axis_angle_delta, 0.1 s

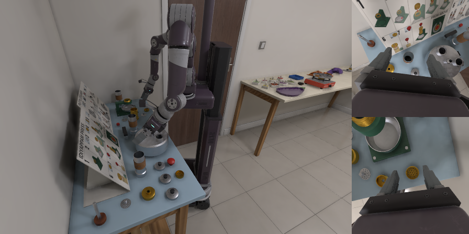R 384 -319 62, 46 16 -87, 31 -95 -1, 64. L 244 445 253, 65 -10 -76, -20 -98 -4, 94. Base. Camera 104 1021 690, -1 -86 -52, -100 0 2

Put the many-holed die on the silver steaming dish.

right position: 0.3 0.0 -0.8
base: 0.0 0.0 0.0
